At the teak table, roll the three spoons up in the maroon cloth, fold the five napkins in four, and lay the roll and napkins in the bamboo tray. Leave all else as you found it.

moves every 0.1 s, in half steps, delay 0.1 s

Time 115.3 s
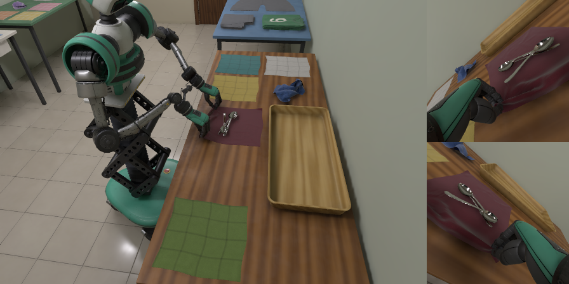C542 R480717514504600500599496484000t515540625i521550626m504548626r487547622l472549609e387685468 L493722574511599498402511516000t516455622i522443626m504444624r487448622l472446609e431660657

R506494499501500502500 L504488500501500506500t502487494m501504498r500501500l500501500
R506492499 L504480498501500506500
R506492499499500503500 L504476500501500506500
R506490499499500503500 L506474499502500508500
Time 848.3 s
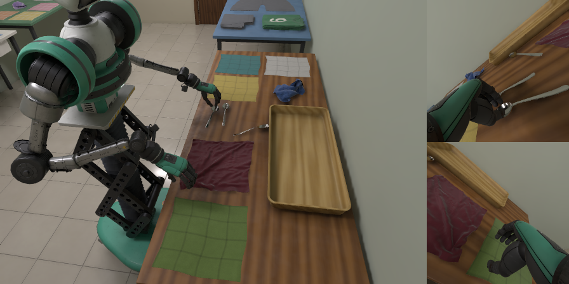C542 R466695421509600499599491485050t515514624i521579625m504579625r487580622l472581610e355657407 L493714568525597497404525511009t515465625i521442626m504440626r488435621l472444609e379646585

L501494502499500498500i500506500m500506500r500504500
L500498500t500495500i500505500m500506500r500504500
Lt500495498i500504499m500503499r500508500
Lt501489496i500507497m500503498r500509500
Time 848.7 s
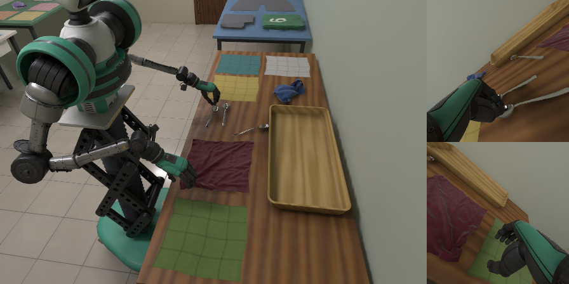C542 R466695421509600499599491485050t515514624i521579625m504579625r487580622l472581610e355657407 L493713568527596497404527511000t515460625i521447626m504447626r488440621l472447609e378646585

hold
L505500502501500502500t501495499i500502499m500499500r500501500l500497500
L509500504500500504500t501503500i500498500m500496501r500496500l500495500
L516500505501500506500t500509501i500492500m500491501r500491500l500491500
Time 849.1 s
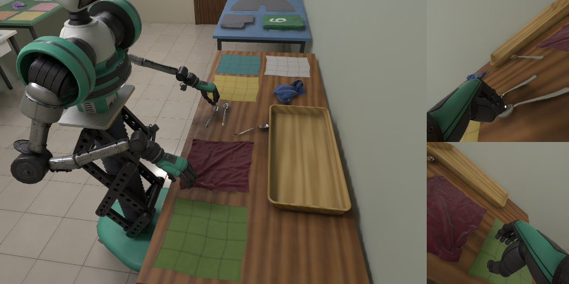C542 R466695421509600499599491485050t515514624i521579625m504579625r487580622l472581610e355657407 L493713568527596497404527511000t515457624i521448626m504449625r488448621l472447609e378646585

L519502506500500509500t500506500i500496499m500496500r500496500l500496500
L523504506500498509500t500509500i500492500m500493500r500493500l500493500
L528504506501498511500t500503500i500497500m500498500r500498500l501498500
L531504508502500512500t500508500i500493500m500493500r500493500l501493500
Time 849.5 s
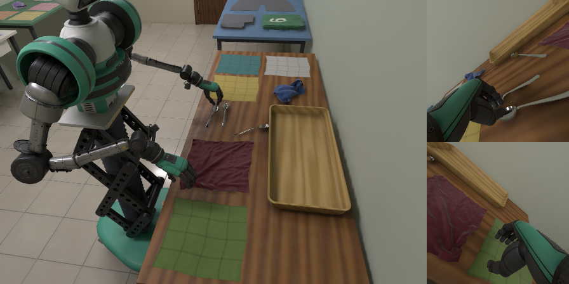C542 R466695421509600499599491485050t515514624i521579625m504579625r487580622l472581610e355657407 L497713570522598497403522511007t515464624i521442625m504442625r487441621l472439609e383646587

L532502510503500514500t500503500i500497500m500497500r500497500l500497500
L532504510503500514500t500508500i500492500m500492500r500492500l500492500
L531504508502498512500t500503500i500497500m500497500r500497500l500497500
L531504507502498512500t500508500i500493500m500493500r500493500l500493500
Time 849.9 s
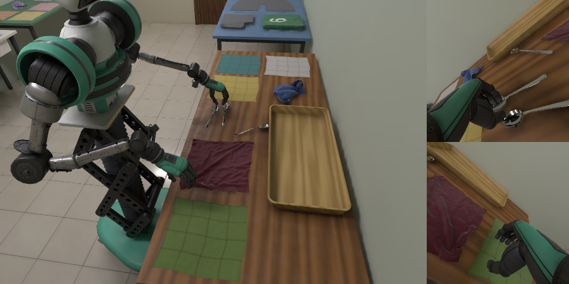C542 R466695421509600499598491485050t515514624i521579625m504579625r487580622l472581610e355657407 L503714571513599499401513511020t515470624i521436625m504436625r487435621l472433609e393647589

L529504508501498511500t500503500i500497500m500497500r500498500l500497500
L524504508501500511500t500507500i500493500m500493500r500493500l500493500
L519502506500500509500t501503500i500497500m500497500r500497500l500497500
L513500504t501507500i500493500m500493500r500493500l500493500
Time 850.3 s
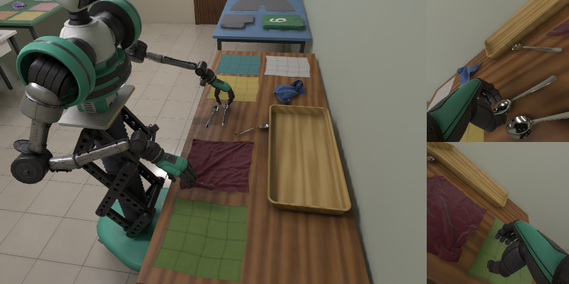C542 R466695421509600499598491485050t515514624i521579625m504579625r487580622l472581610e355657407 L508715573504600499401504510032t514477624i521429625m504429625r487429621l472427609e401647590

L508500503501500502500
Lt500504500
hold
hold
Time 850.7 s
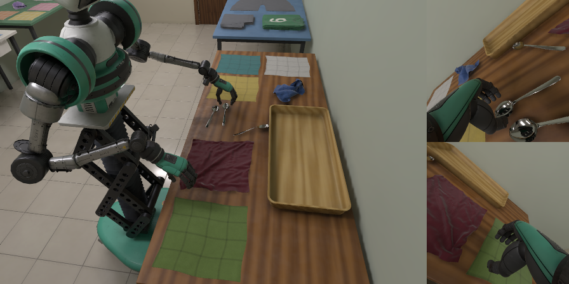C542 R466695421509600499599491485050t515514624i521579625m504579625r487580622l472581610e355657407 L510715574502600500401502510045t515483624i521423625m504423625r487423621l472420609e404647590

hold
L502502499
L502506499
L500510500
L499512498
L499514498
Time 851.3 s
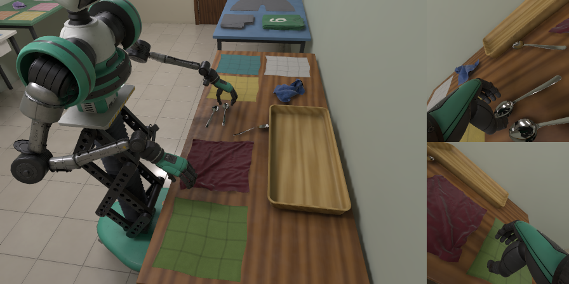C542 R466695421509600499599491485050t515514624i521579625m504579625r487580622l472581610e355657407 L510717574502600500401502510046t515483624i521422625m504422625r487422621l472420609e405648590

L500516500
L500516500
L500514500
L502510499
